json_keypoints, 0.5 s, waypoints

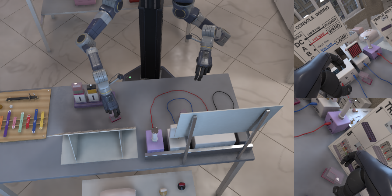R 661 -123 109, -13 -9 -99, 81 57 -16, 63, tips 15 7 125, 24 85 125, 6 86 125, -10 40 66, -22 39 59. L 494 320 274, 30 -13 -94, -95 -5 -30, 48, tips 15 -15 125, 23 -78 125, 6 -78 126, -10 -40 66, -21 -39 60. Base. Camera 1499 183 1520, -55 -8 -83, -12 99 -1
{"right": {"points": [676.2, -111.5, 227.6, 627.0, -146.3, 115.7, 694.3, -99.1, 102.5], "thumb": [15.0, 7.3, 124.6], "index": [23.8, 85.4, 125.3], "middle": [6.4, 85.7, 125.3], "ring": [-9.7, 40.2, 65.9], "little": [-21.6, 39.5, 59.2]}, "left": {"points": [457.1, 335.6, 387.2, 461.2, 318.2, 263.7, 526.2, 321.4, 284.2], "thumb": [14.7, -14.9, 124.7], "index": [23.5, -78.1, 125.4], "middle": [6.5, -78.2, 125.5], "ring": [-10.0, -40.4, 66.1], "little": [-21.1, -39.0, 59.7]}, "base": [0.0, 0.0, 0.000]}

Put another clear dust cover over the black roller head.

{"right": {"points": [677.3, -111.6, 210.5, 632.4, -143.2, 97.7, 691.4, -102.0, 86.2], "thumb": [15.0, 11.4, 124.6], "index": [23.8, 79.2, 125.3], "middle": [6.4, 79.6, 125.3], "ring": [-9.8, 40.2, 65.4], "little": [-21.5, 39.5, 59.2]}, "left": {"points": [457.3, 335.8, 387.1, 461.3, 318.3, 263.6, 526.3, 321.5, 284.1], "thumb": [14.8, -14.3, 124.6], "index": [23.4, -78.4, 126.0], "middle": [6.5, -78.3, 125.5], "ring": [-10.0, -40.4, 65.9], "little": [-20.8, -39.1, 59.8]}}
